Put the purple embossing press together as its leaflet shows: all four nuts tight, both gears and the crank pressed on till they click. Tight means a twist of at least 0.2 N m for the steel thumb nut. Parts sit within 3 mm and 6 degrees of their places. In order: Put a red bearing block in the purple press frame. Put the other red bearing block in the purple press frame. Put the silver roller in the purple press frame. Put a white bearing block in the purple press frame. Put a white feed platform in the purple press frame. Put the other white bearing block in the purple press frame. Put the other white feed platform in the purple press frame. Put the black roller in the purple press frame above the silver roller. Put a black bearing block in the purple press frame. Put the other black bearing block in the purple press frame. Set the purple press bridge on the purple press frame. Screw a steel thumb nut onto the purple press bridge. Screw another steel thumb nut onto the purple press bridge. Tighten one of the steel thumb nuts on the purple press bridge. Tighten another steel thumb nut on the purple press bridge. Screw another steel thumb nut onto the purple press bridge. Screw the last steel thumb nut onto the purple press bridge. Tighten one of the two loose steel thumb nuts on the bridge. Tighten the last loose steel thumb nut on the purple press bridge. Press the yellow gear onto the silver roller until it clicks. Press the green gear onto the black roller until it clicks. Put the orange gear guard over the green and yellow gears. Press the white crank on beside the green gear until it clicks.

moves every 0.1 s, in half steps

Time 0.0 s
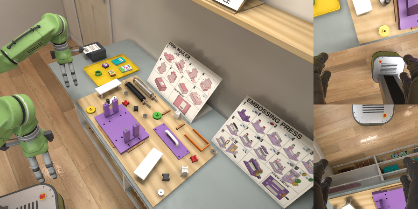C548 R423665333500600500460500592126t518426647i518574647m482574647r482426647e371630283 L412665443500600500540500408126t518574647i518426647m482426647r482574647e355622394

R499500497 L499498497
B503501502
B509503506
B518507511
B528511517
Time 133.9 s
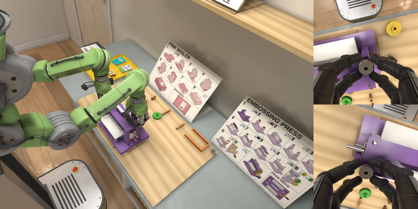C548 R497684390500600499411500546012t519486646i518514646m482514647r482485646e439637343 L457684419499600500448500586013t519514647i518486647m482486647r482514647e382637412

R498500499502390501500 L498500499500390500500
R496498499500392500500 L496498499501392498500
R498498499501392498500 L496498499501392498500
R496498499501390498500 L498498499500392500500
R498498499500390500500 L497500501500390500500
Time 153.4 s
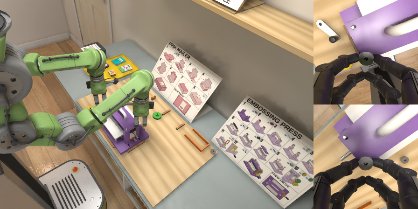C548 R502685391500600500496500600020t518482646i518518646m482505646r482494646e443642345 L452684418500600499526499403020t518518646i518483646m482494645r482504646e376625411

Rt500529485i500460476m500460470r500539471 Li500547467m500543464
Rt500534480i500454468m500455460r500545462 Lm500542465
Lr500458464
Ri500454468m500455461
hold
R498498499500508500500 L500498500501508498500
R499498497500522500500 L499498504501520498500
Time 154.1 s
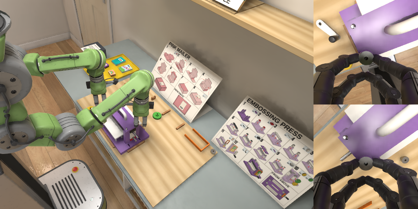C548 R502685390500600500498500600018t518484646i518518646m482503646r482495646e443642345 L452685418500600500524500403018t518517645i518483646m482495645r482503645e376625411

R498498495500530500500 L500496504500530500500
R498498495500534500500 L500496504500534500500
R498498495500534500500 L500498504501534498500e502510501
R498496495500534500500 L498498506501534498500t500469483i500544471m500540469r500460468
R498496495500534500500 L498496506500534500500t500468482i500545470m500540468r500460466
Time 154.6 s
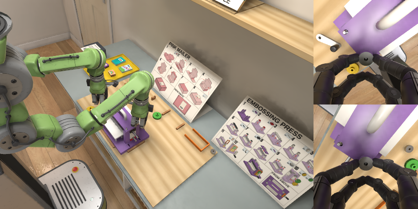C548 R501685389500600500527500596018t517484646i518518646m482503646r482495646e442644345 L452685419500600500495500400018t519517645i518483646m482494645r482503645e376627411

R498498495500536500500 L499498504500536500500t499467481i500546468m500542466r500458464
R498498495500536500500 L500498504500536500500
R496496494500536500500 L500498504500534500500
R497496497500528500500 L499498502500526500500
R499498497
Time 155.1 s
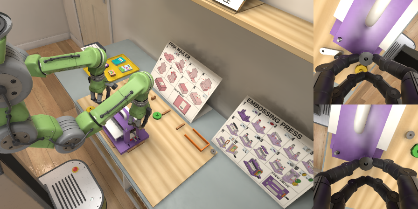C548 R501685388500600500554500584018t517483646i518518646m482503646r482495646e442645344 L453685421500600500466500406018t519517645i518483646m482495645r482503645e376628411

hold
hold
L498498499
R498498499500504500500 L498498499500506500500
R499498497500514500500 L499498502500516500500
R497496497500526500500t502533480i499454468 L499498502498528499500
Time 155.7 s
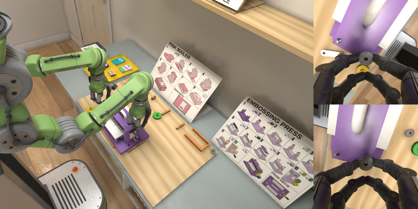C548 R501685388500600500558500582018t517484646i518518646m482503646r482495646e442645344 L453685421499600500461500408018t519517645i518483646m482495645r482503645e377628411

R495496496500530500500i499454468 L501498503498534499500
R495498496500532500500i498454468 L501498503500536500500
R495498496500532500500i498454468 L501496503501536498500
R495496496500530500500i498454468e499496497 L501498503501536498500e504512501
R497496497500520500500i498454469 L501498503500536500500
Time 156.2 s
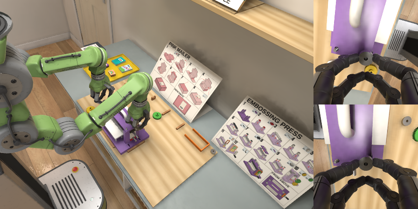C548 R500685387500600500577500564018t517484646i518518646m482503646r482495646e441646343 L453685422500600500435500424018t519517645i518483646m482495645r482503645e377630412

Ri498454468 L501498503500534500500
Rt500532481i498454468 L500498500500524500500
Ri498454468
Ri498454468
Ri498454468
Rt500525487i498463479m500463473r500537474 Lt499474487i501538478m500534476r500466475
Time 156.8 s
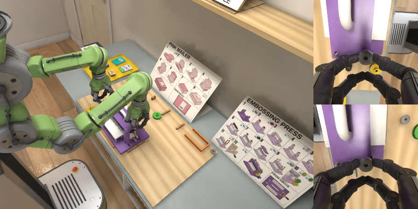C548 R499685387500600500579500561017t518484645i518517646m482503646r482495646e441645343 L454685423500600500424500435018t519517645i518483646m482494645r482503645e378631412

R502494494t500509496i499486495m500486493r500514493 L499494497t500491497i500515495m500513494r500487494
R502492494t500499500i500500501m500500501r500500501 L499492497t500501500i500500501m500500501r500500501
Rt500499500i500501500m500501500r500499500 Li500499500m500499500r500501500
Rt500499499i500501499m500501499r500499499 Lt499501499i500499499m500499499r500501499
Rt500499500i500501499m500501499r500499499 Lt500502500i500499499m500499499r500501499
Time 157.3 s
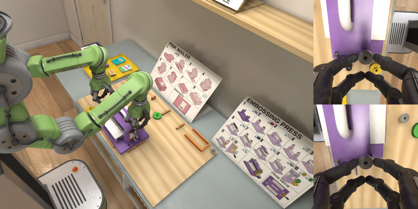C548 R500684387500600500579500561024t518480646i518521646m482506647r482492646e441645343 L454684422500600500423500436024t519519646i518479647m482492646r482506646e378631412

Rt500495500i500505499m500506499r500494499 Lt500506500i500496499m500494500r500506500
Rt500487501i500512500m500517500r500482500 Lt499512501i500489500m500482501r500518501
Rm500520500r500482500 Lt499509501i500490500m500482501r500520501
Rt500495500i500505500m500516500 Lt499504500i500495500
Rt500501500i500499500r500494500 Lt500499500i500501500m500494500r500508500
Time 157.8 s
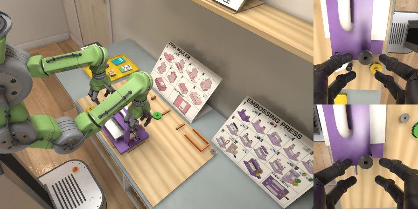C548 R500684387500600500579500561046t518469646i518531646m482526646r482474646e441645343 L454684422500600500423500436044t519530646i518470647m482474646r482526647e378631412

Rt500503500i500497500 Lt500498500
hold
hold
hold
R499482502 L498478499t500497500i500504500m500504500r500496500
R505466504 L501456503t500491500i500509500m500509500r500490500
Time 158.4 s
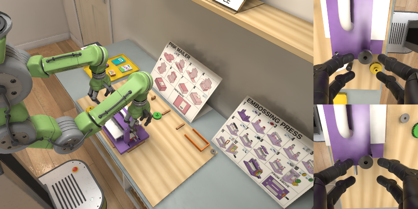C548 R500683387500600500579500561041t518472646i518528646m482528646r482473646e441644344 L454683422500600500423500436040t519528646i518472647m482472646r482528647e378630412

R520462516503500497500e517468513 L509442510501500498500t500497499i500505499m500504499r500495499e508488501
R533468527504500495500 L517436519503500497500t500485495i500522492m500521492r500478492
R539466540507500492500 L528430534t500497500i500503500m500503500r500496500
R538464546507500492500 L535430545t500499502i500501502m500500502r500499502
R528466540 L544430544t500502502i500494503r500505503
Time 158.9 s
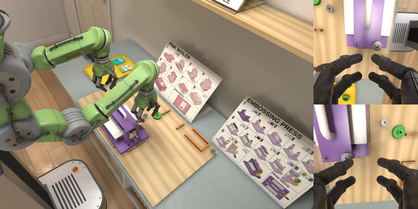C548 R508673395504600504579494561041t518472646i518528646m482528646r482473646e448639349 L460665429501600501423502436017t519518646i518485645m482484645r482515646e386623414

R519472530497500501500 L547434534499500502500t500488495i500518493m500517493r500482492
R524480515495500507500 L539444521497500501500t500499500i500500501m500501500r500501500
R533484504493500508500 L530456511497500501500t500495499i500508498m500508498r500492498
R524490498 L516474504t500505503i500491504m500492504r500510504
Li500494502
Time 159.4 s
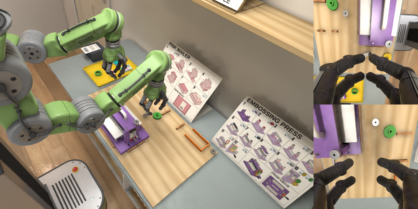C548 R516669399500600500579500561041t518472646i518528646m482528646r482473646e457632356 L470652435500600499423499436006t519512645i518490645m482490644r482509644e398612418

Lr500507502
hold
R496498499500500500500
hold
L500500500 B500498500
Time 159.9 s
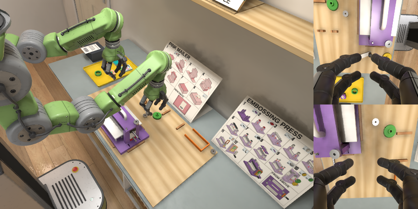C548 R516669399500600500579500561041t518472646i518528646m482528646r482473646e457632356 L469652435500600500423500436016t519516647i518484647m482484647r482516646e398612418

B500491500
B500482500
B500472500
B500463500
B500456500
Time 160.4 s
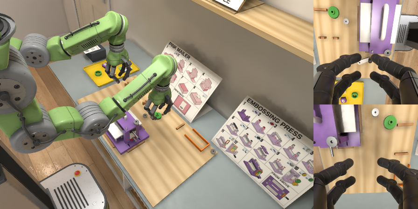C548 R522668391500600499579500561041t518472646i518528646m482528646r482473646e464632347 L476652427500600499423500436016t519516647i518484647m482484647r482516646e405612409

B500450501
B500445501
B500441500
B500441500
B500441500
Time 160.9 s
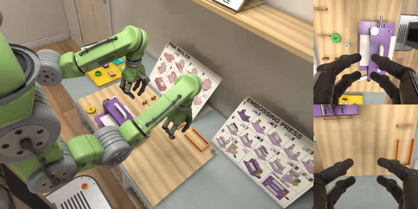C548 R541669368500600500579500561041t518472646i518528646m482528646r482473646e483632324 L495652404500600499423500436016t519516647i518484647m482484647r482516646e423612386

B500443500
B500446500
B500453501
B500459501
B500466500
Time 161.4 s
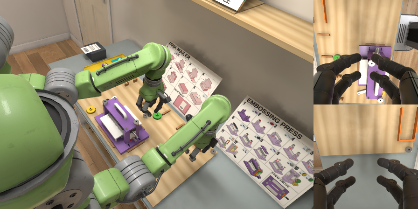C548 R559669346500600500579500561041t518472646i518528646m482528646r482473646e500632303 L512652382500600500423500436016t519516647i518484647m482484647r482516646e440612365

B500475500
B500485500
hold
hold
B500500500
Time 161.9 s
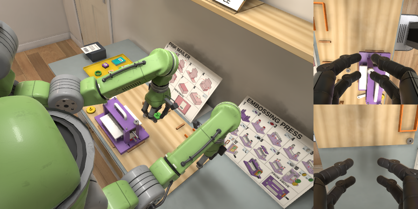C548 R563669341500600500579500561041t518472646i518528646m482528646r482473646e504632298 L517652376500600500423500436016t519516647i518484647m482484647r482516646e444612359

R497502501 L496502500
R501512496e502512501 L500512496e504512500
R502524494e502526501 L502524494e504526501
R500536496e502538501 L501536496e502538501
R498546499e502546501 L498546499e502544501
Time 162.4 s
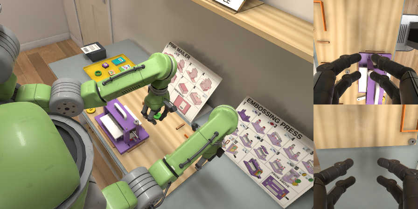C548 R563674341500600500579500561041t518472646i518528646m482528646r482473646e504637297 L517658376500600500423500436016t519516647i518484647m482484647r482516646e445617359

R497550501e500550500 L496552500e500550500
R495548502e502548501 L495550502e502550501
R496542500e502544501 L497544501e502546501
R498540499e502542501 L498540499e502542501
R499540497e502542501 L496540499e502542501
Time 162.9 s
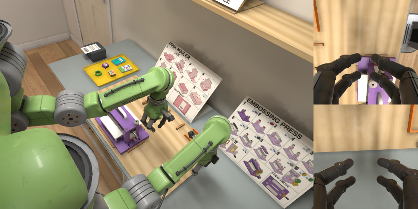C548 R563687341500600500579500561041t518472646i518528646m482528646r482473646e504649297 L516671377500600499423500436016t519516647i518484647m482484647r482516646e444630359

R499542497e502544501 L496542499e502542501
R498544499e502544501 L498544499e502544501
R497542501e502542501 L498542499e504544501
R497540501e502542501 L498540499e504542501
R498538499e502542501 L498540499e502542501
